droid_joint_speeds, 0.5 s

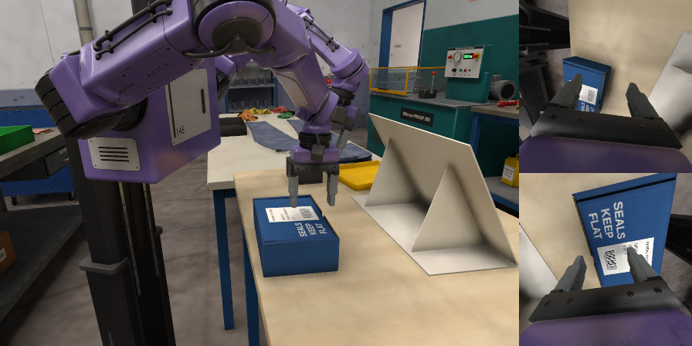R joints 116 11 60 106 -48 -73 -9, 401 12 120, -3 -1 -100, -94 -35 3, 75. L joints 145 33 29 112 -12 -79 -11, 406 184 198, -29 -11 -95, 89 34 -31, 80. Torso joints 833. Base. Camera 478 -678 413, -26 91 -31, 96 26 -4

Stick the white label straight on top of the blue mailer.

[0.18, 0.58, -0.08, 0.11, 0.13, -0.29, -0.35, 0.15, 0.00, 0.01, 0.00, 0.00, 0.00, 0.00, 0.00, 0.15, 0.000, 0.000, 0.000, 0.000]
